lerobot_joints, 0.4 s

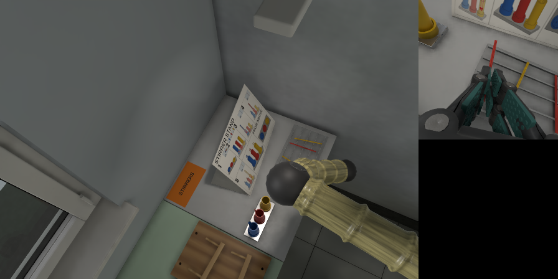R joints 96 3 -38 114 -40 73 31, 599 -516 68, 64 10 -76, 15 -99 -1, 5. Torso joints 803. Base. Camera 528 32 1467, 33 -34 -88, -86 -49 -13
{"j1.pos": 96.3, "j2.pos": 2.7, "j3.pos": -38.0, "j4.pos": 114.3, "j5.pos": -39.8, "j6.pos": 72.6, "j7.pos": 31.1, "grip.pos": 4, "t1.pos": 802.8, "forward.pos": 0.0, "left.pos": 0.0, "turn_left.pos": 0.0}

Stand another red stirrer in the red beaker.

{"j1.pos": 103.6, "j2.pos": 5.4, "j3.pos": -34.3, "j4.pos": 118.6, "j5.pos": -41.6, "j6.pos": 67.8, "j7.pos": 46.7, "grip.pos": 0, "t1.pos": 802.7, "forward.pos": 0.2, "left.pos": 0.0, "turn_left.pos": 0.0}
